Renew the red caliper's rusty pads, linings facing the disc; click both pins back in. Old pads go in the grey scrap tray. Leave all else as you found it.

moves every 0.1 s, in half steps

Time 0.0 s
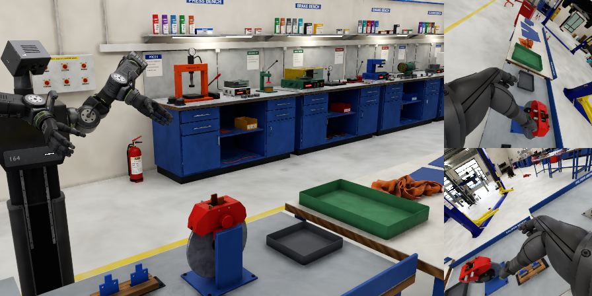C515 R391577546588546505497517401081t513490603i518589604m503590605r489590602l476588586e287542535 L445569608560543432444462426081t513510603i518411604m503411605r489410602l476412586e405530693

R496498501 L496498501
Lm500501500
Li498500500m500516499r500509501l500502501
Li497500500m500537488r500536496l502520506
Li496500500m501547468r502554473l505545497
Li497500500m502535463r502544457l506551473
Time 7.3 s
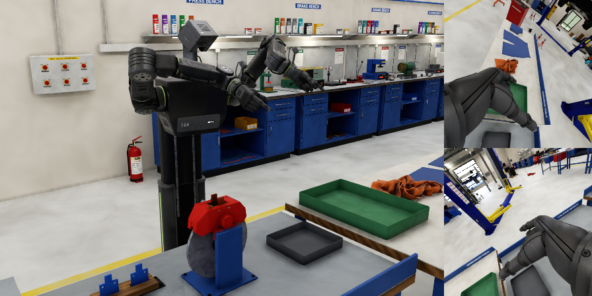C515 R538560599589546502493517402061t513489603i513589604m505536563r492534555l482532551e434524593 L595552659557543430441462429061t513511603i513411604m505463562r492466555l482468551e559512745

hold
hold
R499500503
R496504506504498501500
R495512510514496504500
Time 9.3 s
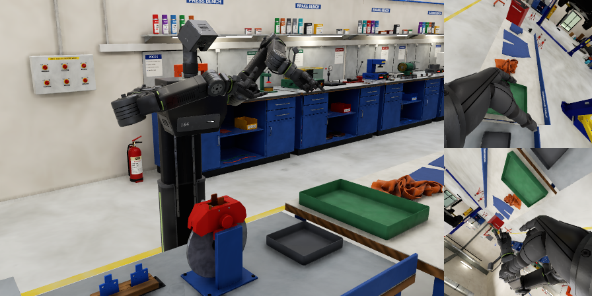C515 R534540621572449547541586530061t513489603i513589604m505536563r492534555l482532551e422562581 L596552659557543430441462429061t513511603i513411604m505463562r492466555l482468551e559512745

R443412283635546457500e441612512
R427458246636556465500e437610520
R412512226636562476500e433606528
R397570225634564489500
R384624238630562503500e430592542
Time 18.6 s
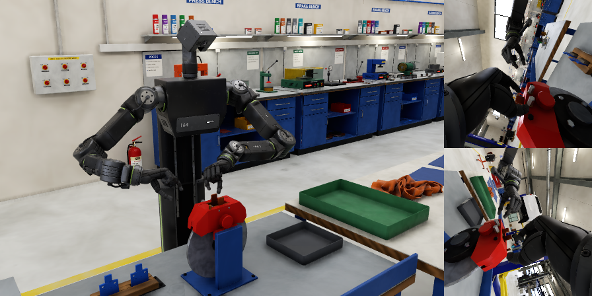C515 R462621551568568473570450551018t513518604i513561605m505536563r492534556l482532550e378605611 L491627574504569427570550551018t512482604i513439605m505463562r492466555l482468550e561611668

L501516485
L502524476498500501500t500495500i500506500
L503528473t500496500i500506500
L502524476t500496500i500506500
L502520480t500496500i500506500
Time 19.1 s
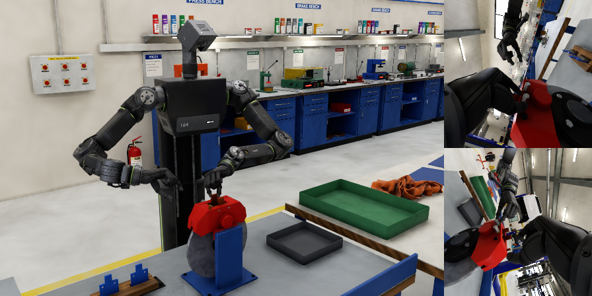C515 R462621551568568473570450551018t513518604i513561605m505536563r492534556l482532550e378605611 L491631569504568427570550551007t513475605i513448606m505463562r492466555l482468550e558613666

L502512489t500496500i501506500
Lt500495500i501506500
Lt500493498i501509497
Lt502479492i504522489m500500498r500500498l500499499
Lt504467482i507533478m501500497l501500498
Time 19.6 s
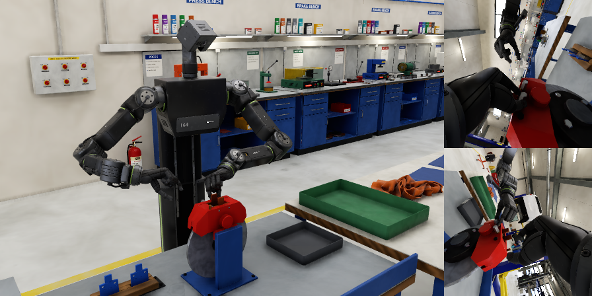C515 R462621551568568473570450551018t513518604i513561605m505536563r492534556l482532550e378605611 L492633567504568427570550551002t513472605i513453606m505463562r492466555l482467549e557613666

Lt505464479i508535475r500500497l501499498
Lt505463479i508536476m500500497l501499498
Lr500500498l501500498
Li508536475m500500497r500500498l500500498
Lt505465479r500500498l500500498
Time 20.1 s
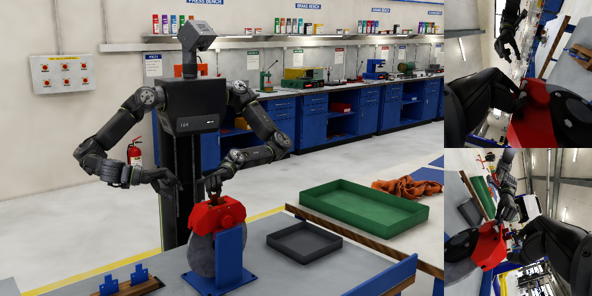C515 R462621551568568473570450551018t513518604i513561605m505536563r492534556l482532550e378605611 L492633567504568427570550551000t513471604i514453606m505463557r492466551l483467546e557613666

hold
Lm500500498r500500498l500500498
hold
hold
L493498511m500500498r500499499l500499499
L486498522
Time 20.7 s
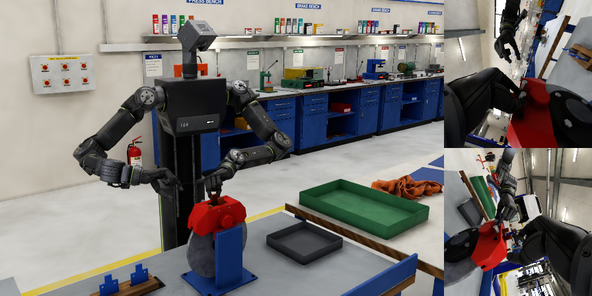C515 R462621551568568473570450551018t513518604i513561605m505536563r492534556l482532550e378605611 L492633567504568427570550551000t512470604i513452606m505463554r492466548l482466543e557613666

L478498533
L469498545
L465496551t509466480i509537474m500499499r500499499l500499500
L463496551
L467498545
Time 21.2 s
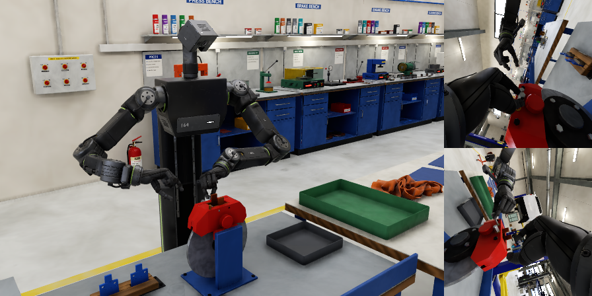C515 R462621550568568473570450551018t513518604i513561605m505536563r492534556l482532550e378605611 L487633574505568427570550551000t509469603i513452606m506462552r492465547l482465543e556617669

L472502540
L479506531t511467481r499499499
L486510522
L495510510
hold
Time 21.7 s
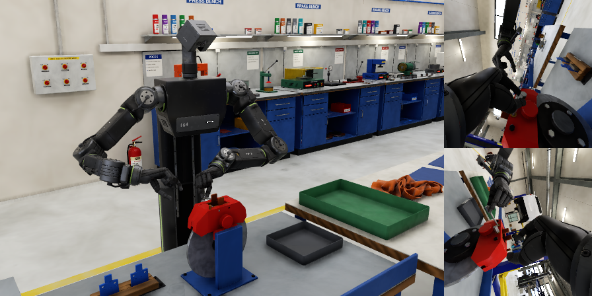C515 R461621551568568473570450551018t513518604i513561605m505536563r492534556l482532550e378605611 L483635579504568427570550551000t512470604i513452606m506462552r491464547l482465543e554620672

hold
hold
hold
R524506521 Lt506473487i506530483
R548516540 Lt502490497i502511496
R569524558 Lt500501500i500499500
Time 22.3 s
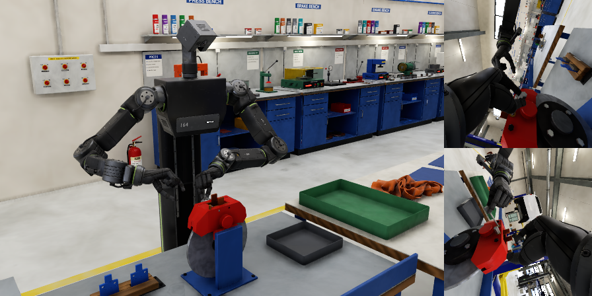C515 R463621552568568473570450551018t513518604i513561605m505536563r492534556l482532550e379606612 L483635578504568427570550550001t512470604i514452606m506462552r491464547l482465543e554620672

R576526565 L501498504t500501500
R569524558 Lt500501500i499498500
R555518548 Lt501501499
R535512532 Lt501505499i499494499m500500501r500501501l500501501
Lt501511500i500490499m500503503l500500502
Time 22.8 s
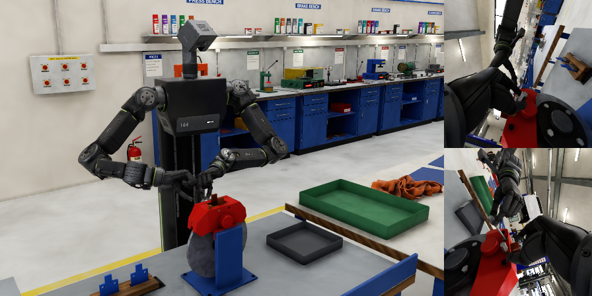C515 R477626563568568473570450551018t513518604i513561605m505536563r492534556l482532550e381611614 L483635579504568427570550551006t512474604i513448606m506462552r491464547l481465543e554620672

R507500508 Lt501514501i500486500m500501505r500502505l500501503
L500494506t500514501i500486500m500501507r500501504l501502505
L503478520
L508460533502500495500t500504500m500500505r500500502l500500502e528480496
R501498504 L522446526507498485500l500500501e543454477
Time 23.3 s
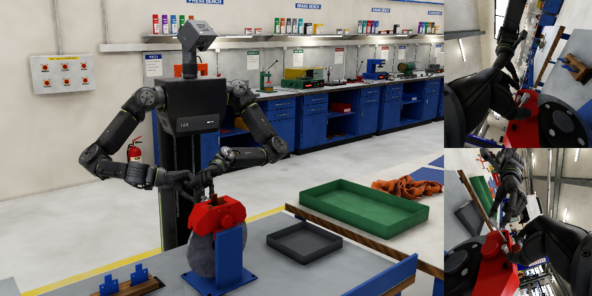C515 R478627563568568473570450551018t513518604i513561605m505536563r492534556l482532550e381612614 L483632581504568427570550551030t512490605i513431605m506464561r491466552l482467548e555619673

L541444507512498473500r500500502l500500501
L554448485515498465500l501501502
L562454472518498460500r500500502l501500501
L562456465517498458500
L561458464517498458500
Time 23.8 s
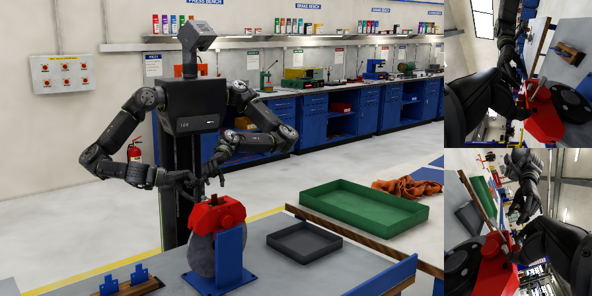C515 R478627564568568473570450551018t513518604i513561605m505536563r492534556l482532550e381612614 L494623578521572434578528555031t513490604i513431605m506464562r491466555l482467550e564604663

L556462467516498462500r500500501
L551466471515496465500
L541472477512498473500
L532478482509498478500
L520486491
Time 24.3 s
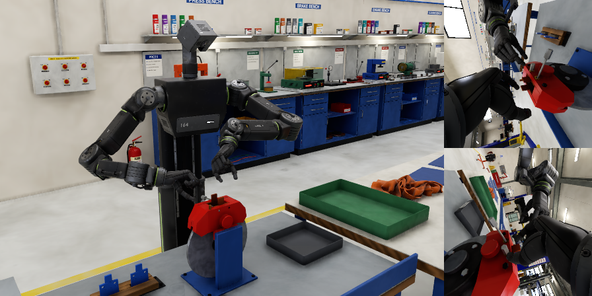C515 R478627564568568473570450551018t513518604i513561605m505536563r492534556l482532550e381612614 L503617573538571441581505558031t513490604i513431605m506464562r491466555l482467550e566590655

hold
hold
hold
hold
R510508499t500505500i500495500
R520518495
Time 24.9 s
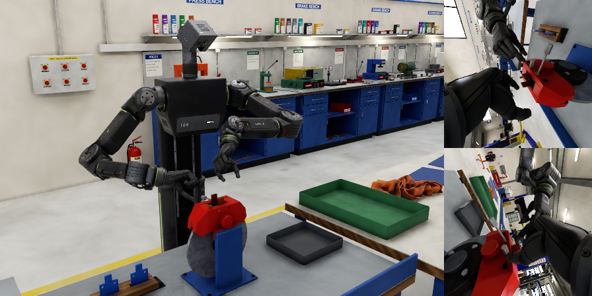C515 R478627563568568473570450551017t513519604i513560605m505536563r492534556l482532550e382612614 L505616572541571442581501558031t513490604i513431605m506464562r491466555l482467550e566588654

R527526493i500494500
R529526492500502500500t499504500i500494500
R525522493t499504500i500494500
R521518495i501494500e520506491
R512512498t500504500i501494500
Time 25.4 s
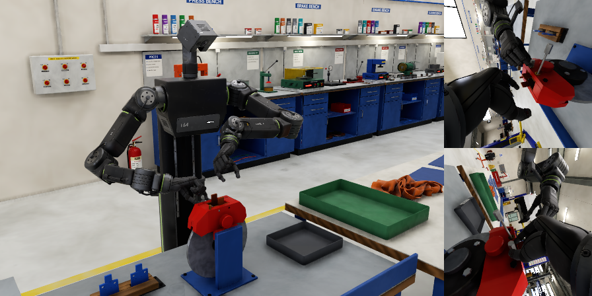C515 R483632561568568473570450550005t512526604i513551606m505536563r492534556l482532550e387615613 L505616572541571442581501558031t513490604i513431605m506464562r491466555l482467550e566589654

R506506500t500504500i500494500
Rt501500500i500495500
Rt502513495i503485493m500500498r500500498
Rt503527487i506472484m500500497l501501498
Rt505537479i508465475r500500497
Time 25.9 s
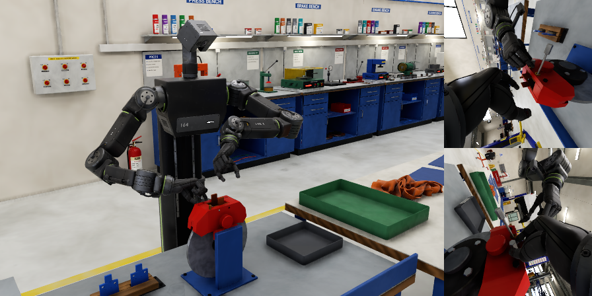C515 R484633561568568473570450550002t513527604i514547606m505536562r492534555l482532550e388615613 L505616572541571442581501558031t513490604i513431605m506464562r491466555l482467550e566589654

Ri507466476m500500497l501500498 L501498502
Rm500500497r500500498l500500498
Rr500500498
Rm500500497r500500498l500500498
hold
Rm500500497r500500498l500501498
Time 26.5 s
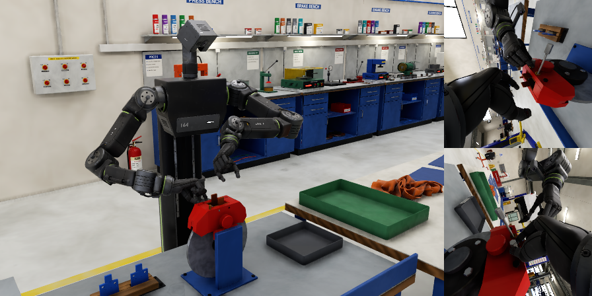C515 R484633561568568473570450550000t512529604i514547605m505537556r492534551l482533545e388615613 L505615572541571442581501558031t513490604i513431605m506464562r491466555l482467550e566589654

hold
hold
R494498513m500501498r500501498l500501499
R486498522
R478498535
R472498546
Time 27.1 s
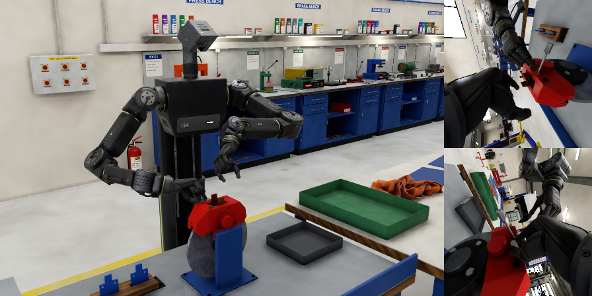C515 R483633562568568472571450550000t510529603i514547605m505538553r492535548l482535544e385614614 L506616571541571442581501558031t513490604i513431605m506464562r491466555l482467550e566589654

R467496552r500501499l500500499
R467496552
R471500544
R477504538t510535480r500501499
R483508529
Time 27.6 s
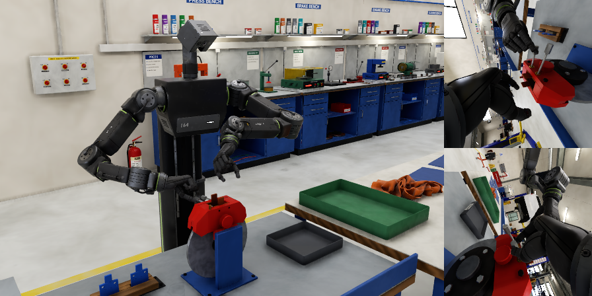C515 R477633570568568472571450550000t510529603i514546605m505538553r492536547l481535543e378613620 L505616572541571442581501558031t513490604i513431605m506464562r491466555l482467550e566589654

R490510520
R495510510
hold
hold
hold
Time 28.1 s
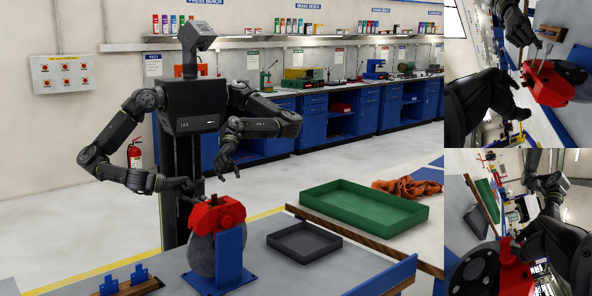C515 R475635572568568473570450550000t510529603i514546605m505538553r492536547l481535543e377614622 L505616572541571442581501558031t513490604i513431605m506464562r491466555l482467550e566589654

hold
R500498506t510535480i508466476
hold
hold
R499498504
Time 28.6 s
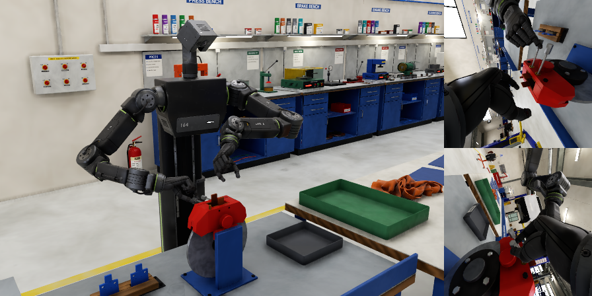C515 R475635573568568473570450550000t511529604i514546605m505538553r492536547l481535543e377613622 L505615572541571442581501558031t513490604i513431605m506464562r491466555l482467550e566589654

hold
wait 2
Rt505519493i503481491 L492502494
Rt499500500i500499500 L481506483
Rt500499500i499501500 L469512473
Rt500499500i499501500 L461514467
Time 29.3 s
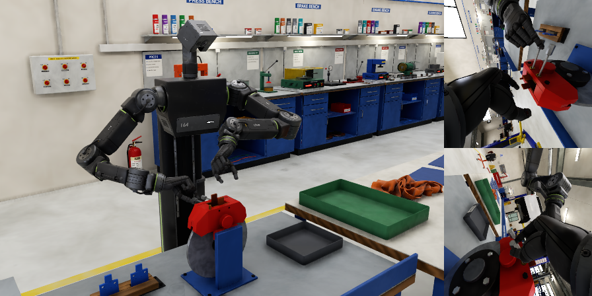C515 R475635573568568473570450550003t510527604i514548606m505538553r492536547l481535543e376613622 L503616569541571442581501558031t513490604i513431605m506464562r491466555l482467550e564589652

Rt501499499i500501499 L457516462
Rt501498499i500502499 L457516462
Rt501492500i499510499m500499504r500499503l500499503 L460514465
Rt501487501i499515500 L464512470
Rt501484501i499518500m500499506r500498506l501499505 L471508476
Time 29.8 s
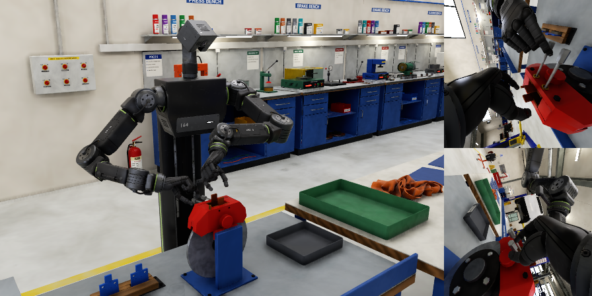C515 R475635573568568473570450550011t511522604i513554605m505537555r492536548l481534544e376613622 L495620562541571443581500558031t513490604i513431605m506464562r491466555l482467550e554591646

R495496504501500502500t501490500i500512500m500500505r500500504l501499502 L479506482e472498482
R473478507505506502500t501495500i500506500m500500505r500500503l500500501 L488504489e483494487
R450464509511512507500r500500502l500500501
R434466500525528510500l500500502e431432509
R431482486538542516500
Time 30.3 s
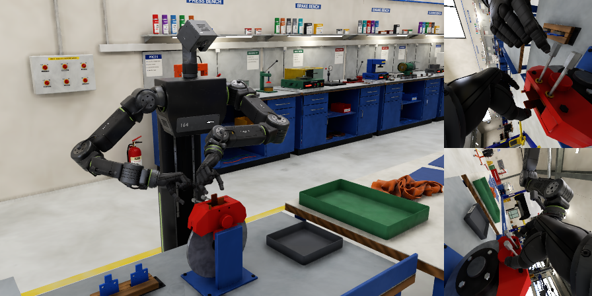C515 R469631573564572472575449543031t513509604i513569605m505536562r492534554l482533548e370608623 L492621558541571442581501558031t513490604i513431605m506464562r491466555l482467550e551590643

R434498470548554521500r500500501l500499502
R440508462551560524500l500500501 L501498502
R440512457553562524500
R440512457553562524500r500499501
R438512456552564522500
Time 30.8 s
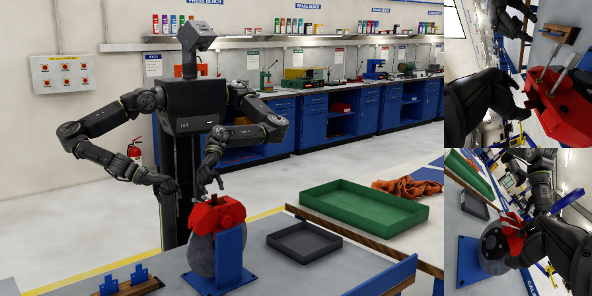C515 R455633566541589480590456493031t513509604i513569605m505536562r492534555l482533550e360588620 L492621558541571442581501558031t513490604i513431605m506464562r491466555l482467550e551590643

R438514456552566520500
R437518452550568514500
R437522452548570509500
R434526451544574504500
R434528451540576499500
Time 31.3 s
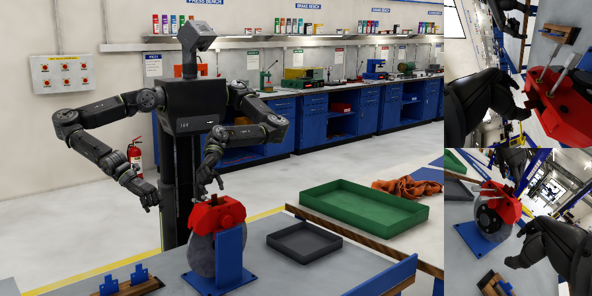C515 R442638557527596497577477441031t513509604i513569605m505536562r492534556l482533550e358577617 L492621558541571442581501558031t513490604i513431605m506464562r491466555l482467550e551590643

R436530450535578492500
R438534450529580486500
R440536451521582480500
R444538454515582478500
R449540457508582474500
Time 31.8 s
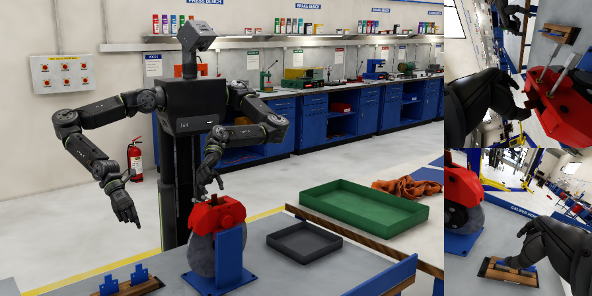C515 R430645546535593500533487406031t513509604i513569605m505536562r492534556l482533550e358579618 L492621558541571442581501558031t513490604i513431605m506464562r491466555l482467550e551590643

R451542458503582471500e511606549
R449542458498582471500
R447544459496584470500
R446546462496584470500
R449550465496584470500
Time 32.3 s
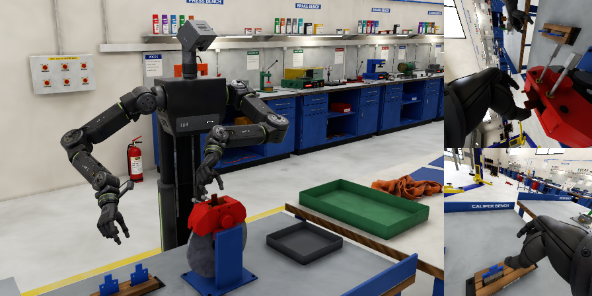C515 R420653536548585477476487404031t513509604i513569605m505536562r492534556l482533550e362602629 L492621559541571442581501558031t513490604i513431605m506464562r491466555l482467550e551590643

R456554467496584470500
R462560471496582470500e617628544
R472566480496576472500e624610533
R481570490498570475500e623590524
R490564497499558479500
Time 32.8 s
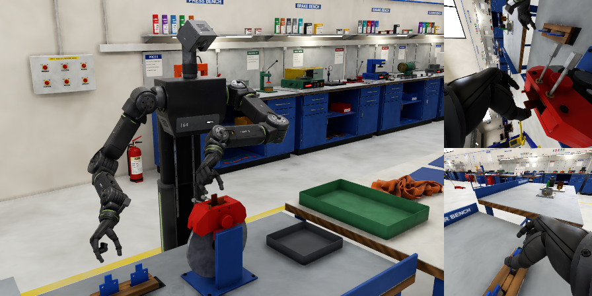C515 R413664529544574449428495430031t513509604i513569605m505536562r492534556l482533550e383626638 L492621558541571442581501558031t513490604i513431605m506464562r491466555l482467550e551590643

R499556503499546485500
R502538506499528490500
hold
hold
hold
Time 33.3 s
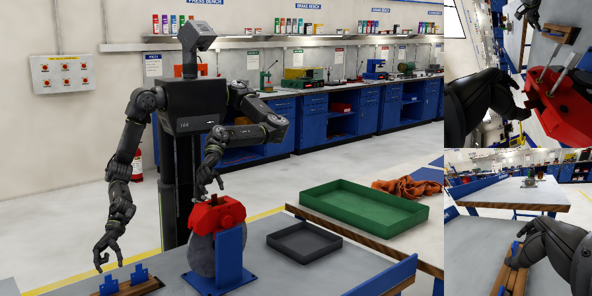C515 R412671528538571441416500446031t513509604i513569605m505536562r492534556l482533550e395633640 L492621558541571442581501558031t513490604i513431605m506464562r491466555l482467550e551590643

hold
R501498502
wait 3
R498498494
R493498487 L501498504501498497500
R492498484
R493498486
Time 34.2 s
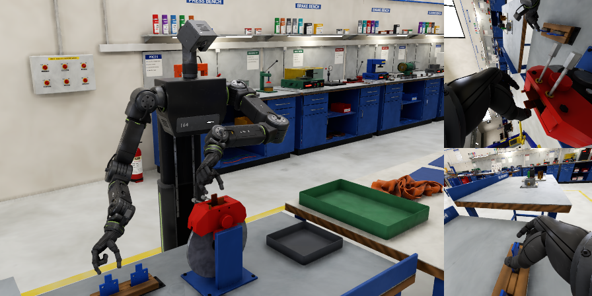C515 R412671527538571441416500446031t513509604i513569605m505536562r492534556l482533550e395632638 L492621559542571443581500559031t513490604i513431605m506464562r491466555l482467550e551590643

R497498491500502500500
hold
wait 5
R501496502
hold
hold
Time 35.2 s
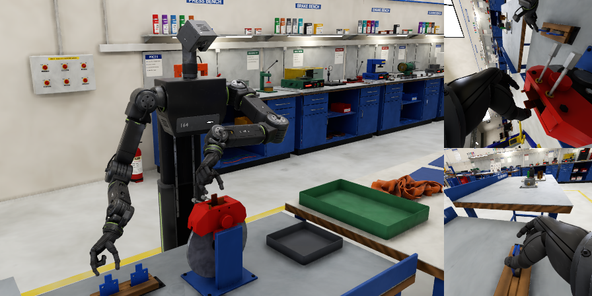C515 R411671525538571440415500447031t513509604i513569605m505536562r492534556l482533550e396632637 L492621559542571443581499559031t513490604i513431605m506464562r491466555l482467550e551590643

hold
R501508502500496500500t500503500i500497500 L501508504t500497500i500503500
R499516503500494500500t500509500i500491500 L501518504t500491500i500508500
R499524503498492501500t500512500i500488500 L499524504499500503500t500488500i500512500
R499526503498490501500t500511500i500488500 L499526504t500489500i500512500
R501522502t500510500i500495500 L500522506t500498500i500502500
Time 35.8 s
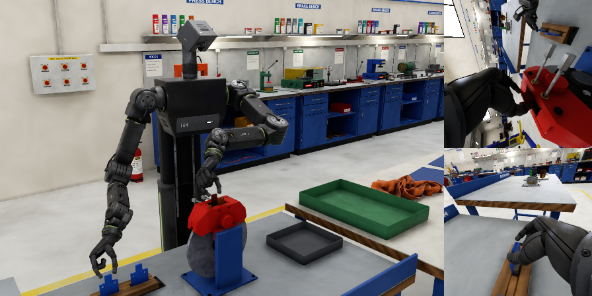C515 R411675525540571441417500444015t513520605i513558605m505536562r492534556l482533550e395632637 L492624559542571443581500559014t513480605i513442606m506464562r491466555l482467550e550592644

R501518502500492500500t500503500i500495500 L502520506t501495499i501507499m500500499r500500499
R501510502 L501512504t500499500i500504500m499500500r501500500
Rt500504498i501493498r500500499 Lt500496500r500500501
Rt501512496i502488496m500500498r500500498l501500498 Lt500499500i500502499r500500501
Rt502517494i503484494m500500497r500500497 Lt500492498i501509497m500500499r500500499l500500499
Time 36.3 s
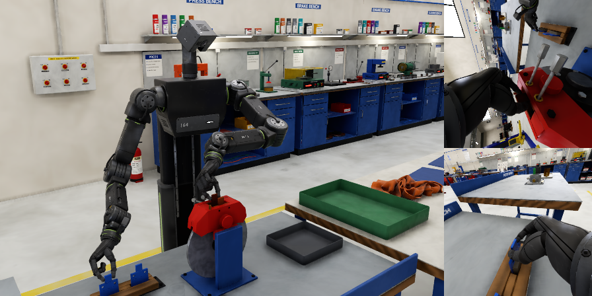C515 R411677525542571443419500441009t513524604i513554605m505536562r492534555l482533549e395631636 L491627559541571443581500559010t513478605i513445606m505464562r492466556l482467550e550594644

Lt501486496i502515495m501500497r500500497l500500498
Rt501516495m500500497r500500498l500500498 Lt502483494i503517494
Ri502484494r500500498 Lt502484495m500500497r500500498l501500498
Rm500500497r500500498l500500498 Lt502483495i503517494m500500497r500500498l501500498
R501486502 L503498501r500500498
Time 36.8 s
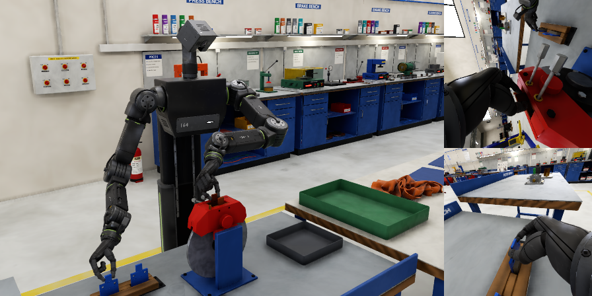C515 R411677525542571443419500441008t513524604i514554605m505537557r492533551l482533546e395631636 L492627559541571443581501559008t513476604i514447605m505463558r492466552l483467547e550594644

R501464502m500500497r500500498l500501498 L504498499m500500497r500500498l500500498
R501434502501498502500e468486499 L507496495
R501408502501494502500e449476495 L507494495m500500497r500500498l500500498
R503390501501478504500t502516495m500501498r499501498l500501498e423456485 L506482498
R505382502506458506500e395424471 L504468501
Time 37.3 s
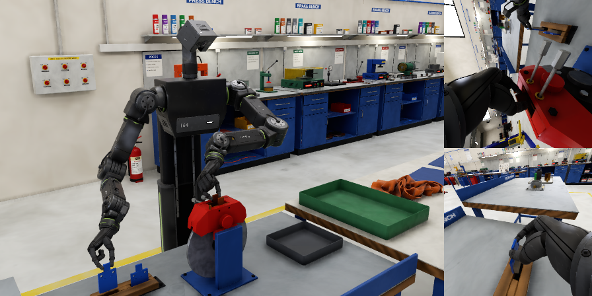C515 R411665525543571445421500439008t512524604i514554605m505537554r492534549l482534544e388628636 L492627558541571443581500559008t513476604i513447605m506463554r492466550l482467545e550593644

R511382502508438512500e376392455 L503442501m500499499r500499498l500499499
R516386503512428515500t504516495r500501499 L501418504
R520394503511424519500 L506390506
R525400504512424521500 L516366509
R529406505511424524500 L546378522500494500500
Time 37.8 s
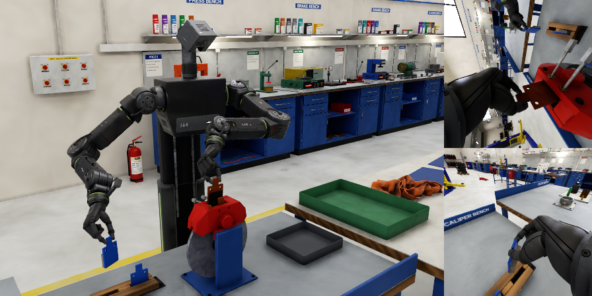C515 R414645525554580473457498410009t513524604i514553605m505538553r492535547l482535543e365604626 L493610558541571443581501559009t514476604i513447605m506463553r492465548l482466544e553585642

R532412506509426526500 L590420538500486500500r499499499l500499499e566460532
R534416505504428530500 L627468555500480500500e586484559
R537422508502428531500 L652498563500478500500e596498579
R541428509499428532500 L657518566500478500500e597508595
R544434510495428534500 L657530566500480500500e590512604
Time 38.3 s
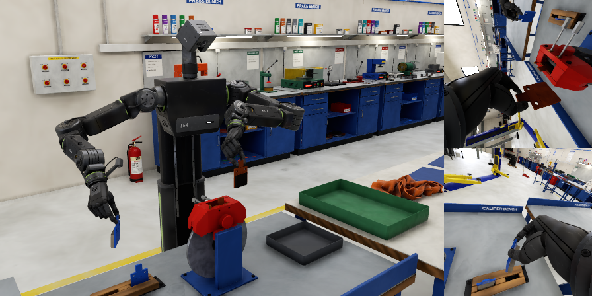C515 R421630527542591501505499400009t514524604i514553605m505538553r492535547l482535543e362586615 L516601567547571448574501568009t514476604i513447605m506463553r491465547l482465543e569580653

R548438511492430537500 L652546565499482498500e582518613
R550444514488432538500 L650562564499484498500e570520615
R552448516482434538500 L643578562499488498500
R553452517477434538500 L638590560499492498500
R553456519475436536500 L631598560499494498500
